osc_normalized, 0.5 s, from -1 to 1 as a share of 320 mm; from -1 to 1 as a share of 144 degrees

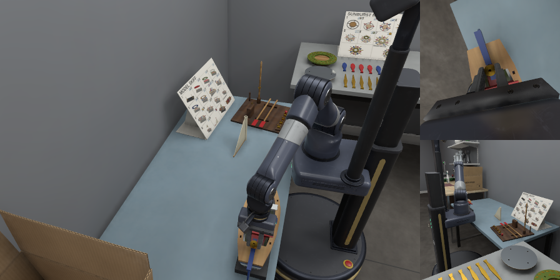R 275 552 894, 2 18 -98, 100 -8 0, 24. Base. Camera 234 1110 1788, 23 -74 -64, -97 -26 -4

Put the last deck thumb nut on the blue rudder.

[0.001, 0.000, 0.000, 0.001, 0.000, -0.011, 0.39, 0.000, 0.000, 0.000]
